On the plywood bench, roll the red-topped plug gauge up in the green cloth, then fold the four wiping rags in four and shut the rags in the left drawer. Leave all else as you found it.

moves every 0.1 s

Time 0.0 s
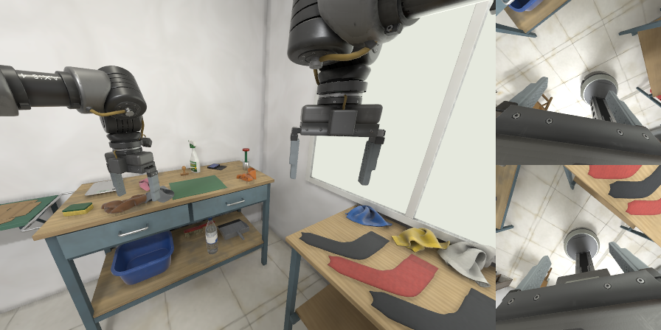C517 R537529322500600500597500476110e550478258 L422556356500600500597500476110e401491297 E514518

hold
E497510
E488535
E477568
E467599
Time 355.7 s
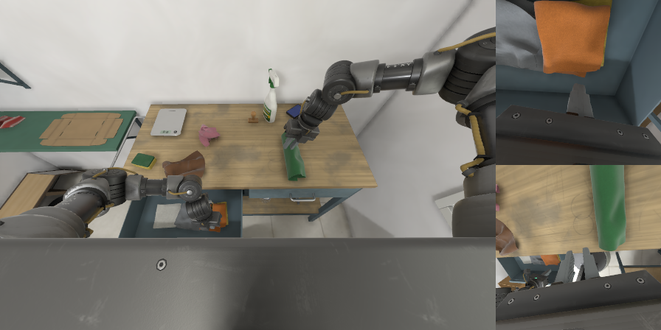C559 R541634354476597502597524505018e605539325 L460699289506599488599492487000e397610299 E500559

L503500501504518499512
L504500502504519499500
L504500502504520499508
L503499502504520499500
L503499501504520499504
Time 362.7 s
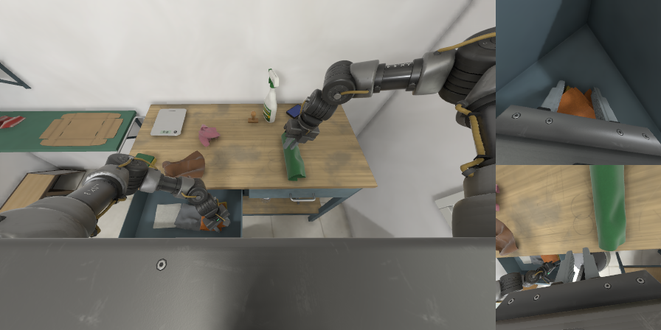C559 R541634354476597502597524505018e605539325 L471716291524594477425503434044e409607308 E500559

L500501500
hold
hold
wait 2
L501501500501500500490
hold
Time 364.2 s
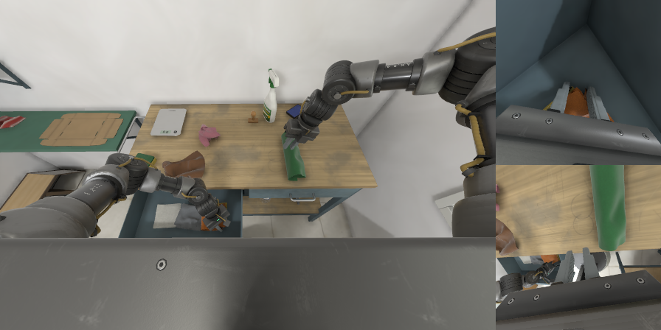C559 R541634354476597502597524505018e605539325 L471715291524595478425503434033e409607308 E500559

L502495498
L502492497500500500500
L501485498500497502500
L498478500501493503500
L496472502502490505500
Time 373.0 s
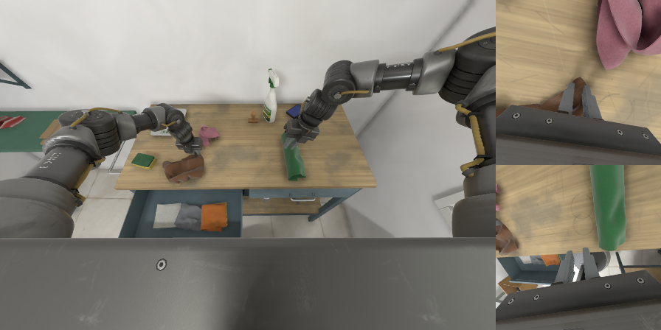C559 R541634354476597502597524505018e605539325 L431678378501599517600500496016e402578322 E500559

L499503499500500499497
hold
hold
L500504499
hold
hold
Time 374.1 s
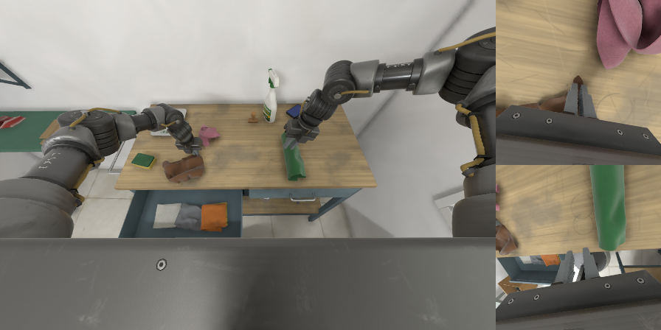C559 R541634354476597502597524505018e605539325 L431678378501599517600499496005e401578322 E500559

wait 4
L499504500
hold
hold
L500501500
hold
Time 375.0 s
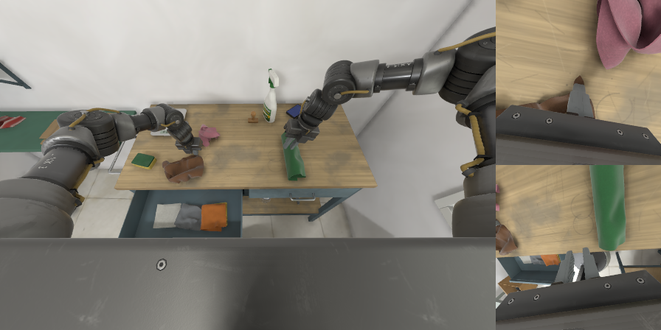C559 R541634354476597502597524505018e605539325 L431678378501598517600499496000e401578322 E500559

L499498500
L499495500499500500513
L500493499497500500500
L500492499494500501527
L500492498490500501500
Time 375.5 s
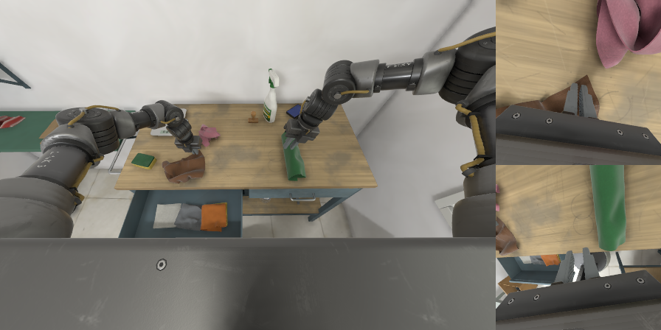C559 R541634354476597502597524505018e606539325 L431676377501599513600499496013e402577323 E500559

L499493498485500501525
L499496496483500501500
L500496496484500501500
L499498495488499501500e561507507
L501496499493499501500e549507502
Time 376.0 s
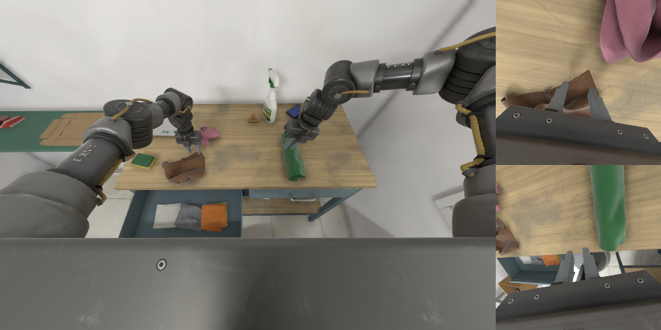C559 R541634354476597502597524505018e605539325 L431674375500599488600499496038e427577328 E500559

L500496501e528505500
hold
hold
hold
hold
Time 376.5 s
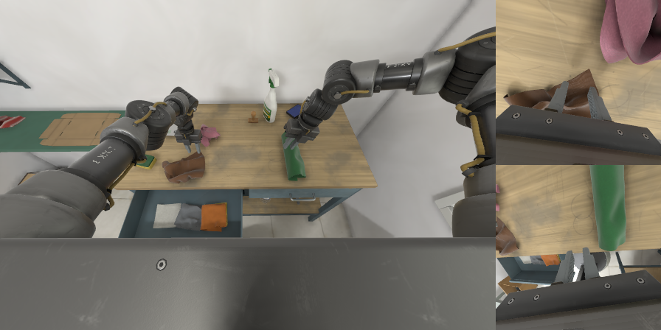C559 R541634354476597502597524505018e606539325 L431673376500599486600500497038e434578329 E500559

hold
hold
hold
hold
hold
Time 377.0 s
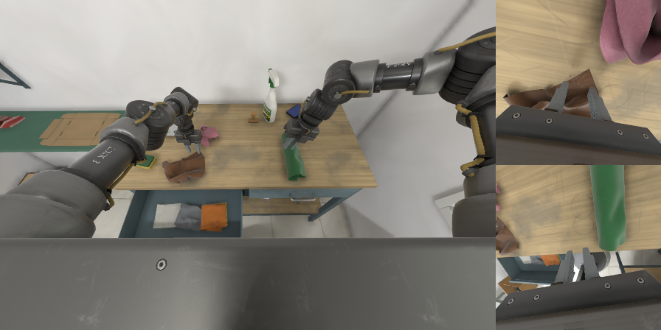C559 R541634354476597502597524505018e605539325 L431673376499599486600500497038e434578329 E500559

hold
L501501499500501500500
L502502499e491495500
L503504497501502500500e484495501
L503505497502503500500
L505507497503504500500
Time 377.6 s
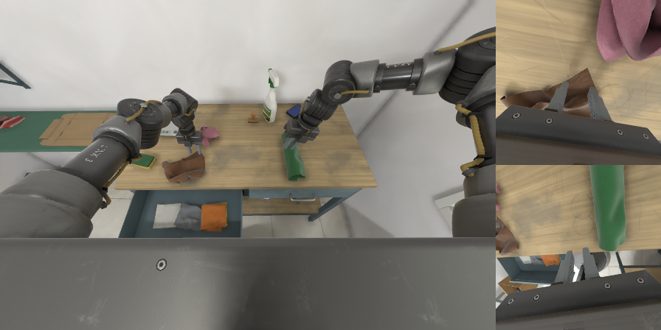C559 R541634354476597502597524505018e605539325 L432674375499599487600500494038e429577329 E500559

L505508498503504500500
L503507498
L502505499
L500503500
L500502500
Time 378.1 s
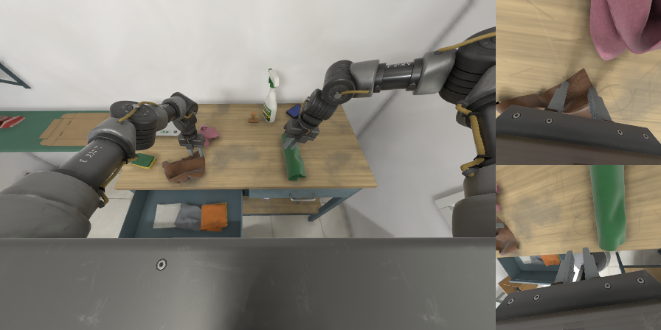C559 R541634354476597502597524505018e605539325 L433678374498599490600501490038e426578328 E500559

L500501500
hold
hold
hold
L500501500
L500502500
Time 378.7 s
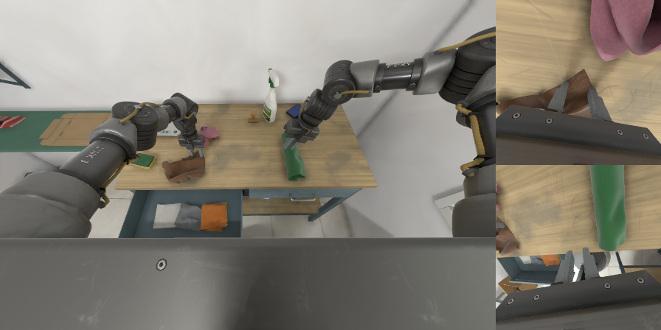C559 R541634354476597502597524505018e605539325 L433678374499599490600500490038e427578328 E500559

L500503500
L500503500
L500504499
hold
hold
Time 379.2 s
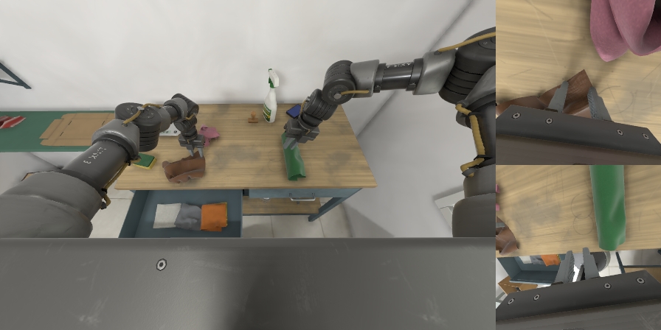C559 R541634354476597502597524505018e605539325 L433679375499599490600501490038e428579328 E500559

L500503499
hold
hold
hold
L500503499500500500494
hold
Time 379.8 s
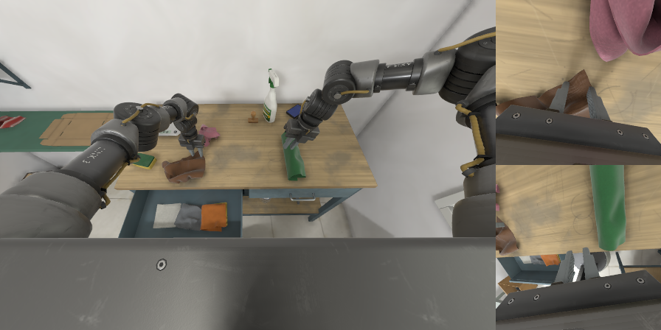C559 R541634354476597502597524505018e605539325 L433678375499599490600500490034e428579328 E500559

L499503499
hold
L499503499499500500495
L499503498
hold
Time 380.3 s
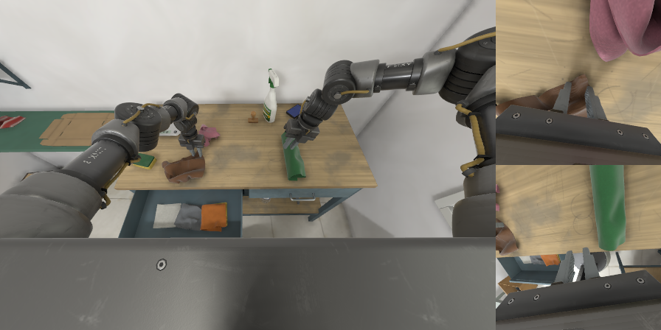C559 R541634354476597502597524505018e605539325 L433678374499599490600500490027e428579328 E500559

hold
hold
hold
hold
hold
hold
hold
L499504498
hold
L499503498
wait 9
L499504498
hold
L499503498
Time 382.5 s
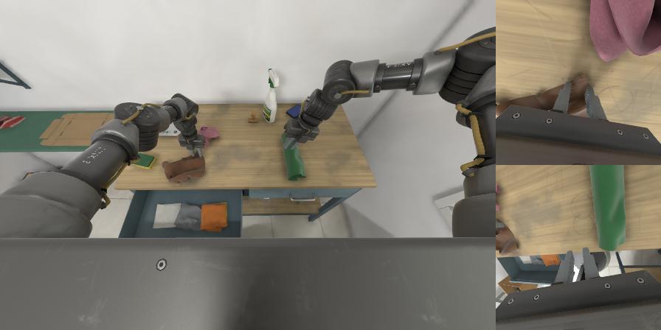C559 R541634354476597502597524505018e605539325 L433678374499599490600500490027e428579328 E500559

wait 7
L499504498
hold
L499503498
hold
hold
hold
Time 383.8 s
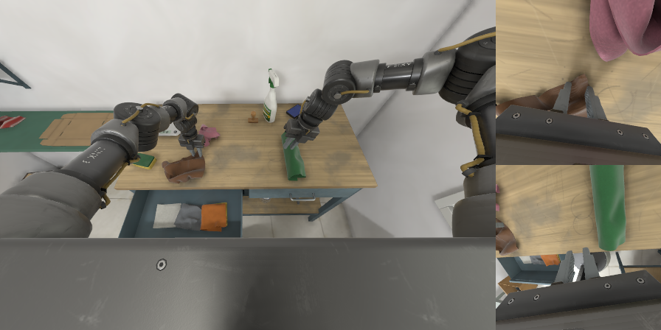C559 R541634354476597502597524505018e605539325 L433678374499599490600500490027e428579328 E500559

hold
hold
hold
hold
L499504498
hold
L499503498
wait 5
L499504498500500500495
hold
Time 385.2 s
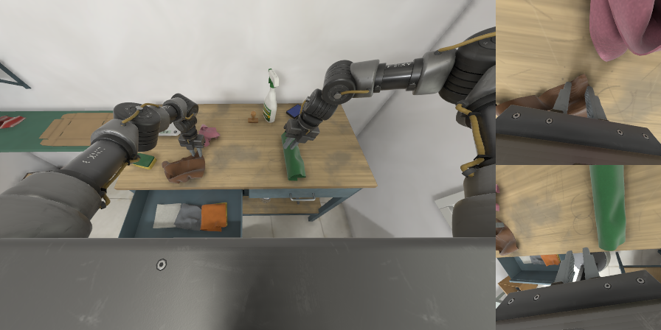C559 R541634354476597502597524505018e605539325 L433678374499599490600500490027e427579328 E500559

L499503498
hold
L499503498499500500497
hold
L500503498499500500497
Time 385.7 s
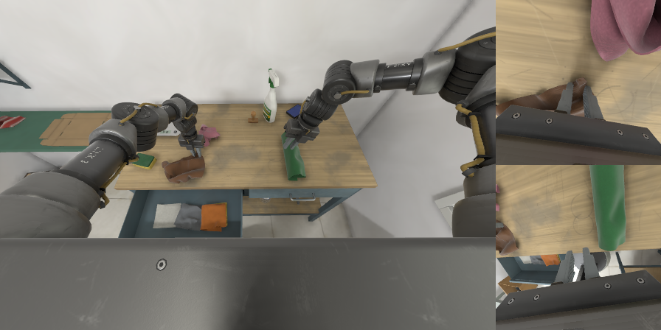C559 R541634354476597502597524505018e605539325 L433678374499600490600500490020e427579328 E500559

hold
L500504498
hold
L499503497500500500495
hold
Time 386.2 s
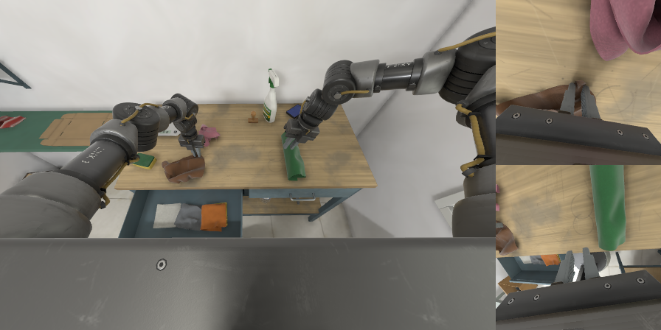C559 R541634354476597502597524505018e605539325 L433678374499600490600500490012e426579328 E500559

hold
hold
hold
hold
hold
L499504498
hold
L499503498
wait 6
L499504498
hold
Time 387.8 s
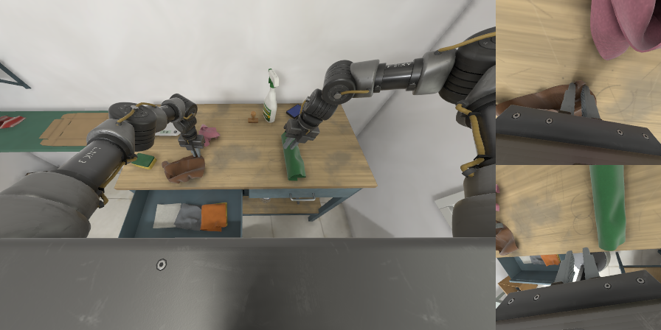C559 R541634354476597502597524505018e605539325 L433678374499600490600500490012e425579328 E500559

L499503498
hold
hold
L499504498
hold
L499503498
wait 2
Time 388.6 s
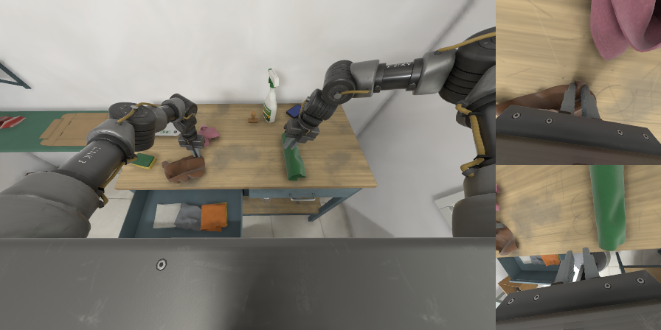C559 R541634354476597502597524505018e605539325 L433678374499600490600500490012e425579328 E500559

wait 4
L499504498
hold
L499503498
hold
hold
hold
L499504498
hold
L499503498
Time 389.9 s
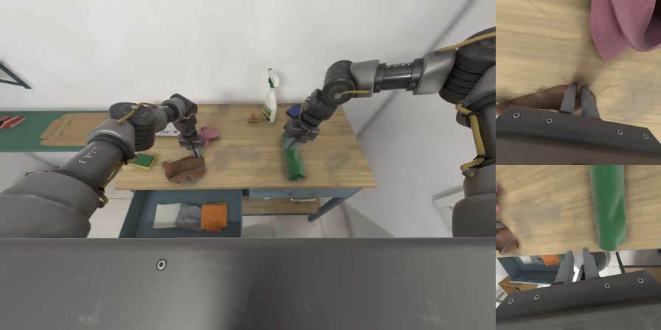C559 R541634354476597502597524505018e605539325 L433678374499600490600500490012e425579328 E500559

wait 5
L499504498
hold
hold
L499503498
hold
hold
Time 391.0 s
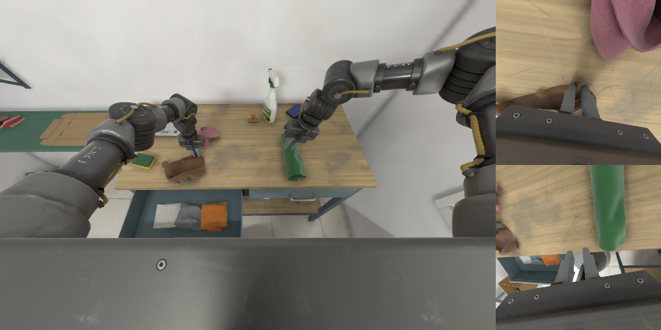C559 R541634354476597502597524505018e605539325 L433678374499600490600500490012e425579328 E500559

L499504498499500500494
L499503498499500500494
L499503498499500500495
hold
hold
L500504499
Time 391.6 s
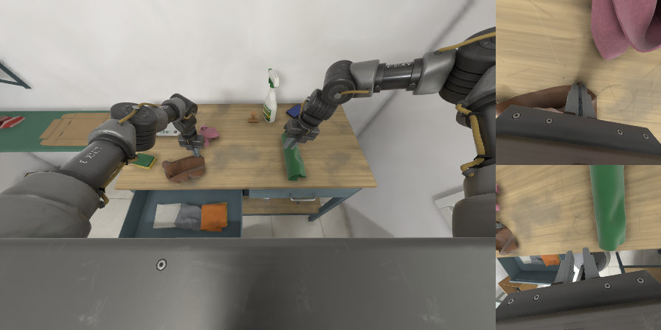C559 R541634354476597502597524505018e605539325 L433678374499599490600500490003e426579328 E500559

hold
L500503499
hold
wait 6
L500504499
hold
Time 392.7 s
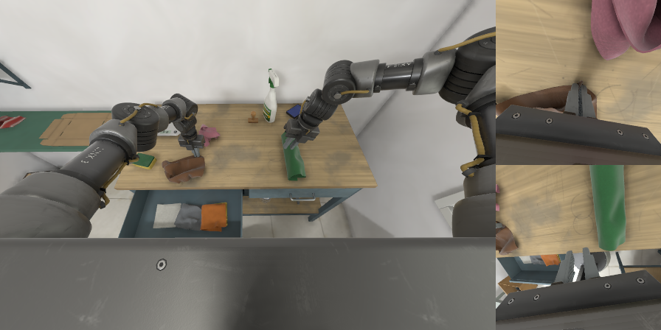C559 R541634354476597502597524505018e605539325 L433678374499599490600500490003e427579328 E500559

L500503499
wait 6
L500504499
hold
L500503499
hold
hold
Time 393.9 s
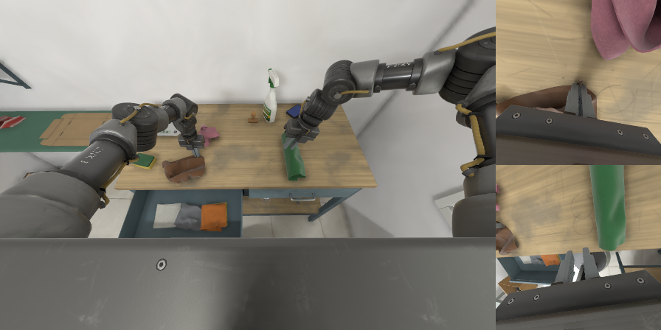C559 R541634354476597502597524505018e605539325 L433678374499599490600500490003e427579328 E500559

hold
hold
hold
hold
L500504499
hold
L500503499
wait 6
L500504499
hold
L500503499
hold
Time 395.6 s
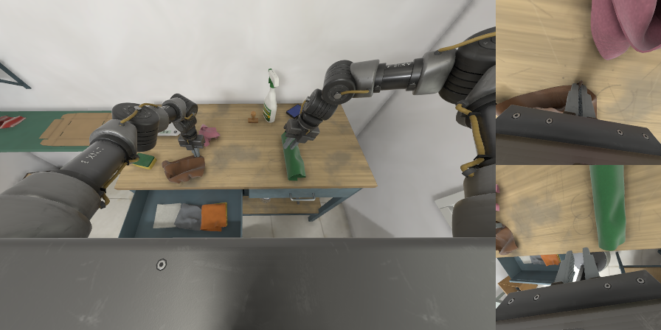C559 R541634354476597502597524505018e605539325 L433678374499599490600500490003e427579328 E500559

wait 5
L500504499
hold
hold
L500500500
L500500499
hold
